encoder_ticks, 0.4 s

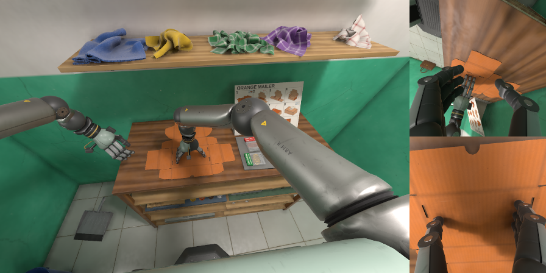R joints 86 -8 -125 49 -60 18 63, 606 13 818, -1 0 -100, -1 100 0, 126, tips 0 -76 145, 23 74 147, 0 74 147, -23 74 147. L joints 99 51 -121 77 -51 37 -38, 596 303 941, 1 -51 -86, 95 28 -15, 59, tips 0 42 145, 23 -34 147, 0 -34 147, -23 -34 147. Torso joints 781. Base. Head -7 48. Camera 134 -7 1506, 66 -8 -74, -12 -99 0
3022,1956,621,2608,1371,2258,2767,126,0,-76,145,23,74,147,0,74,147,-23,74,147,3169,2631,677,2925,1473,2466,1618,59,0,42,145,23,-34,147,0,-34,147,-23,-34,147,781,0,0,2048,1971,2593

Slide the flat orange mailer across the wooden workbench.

3017,1954,618,2603,1372,2256,2766,126,0,-75,145,23,74,147,0,74,147,-23,74,147,3169,2630,676,2923,1473,2467,1618,39,0,26,142,23,-25,145,0,-25,145,-23,-25,145,781,0,0,2048,1972,2593
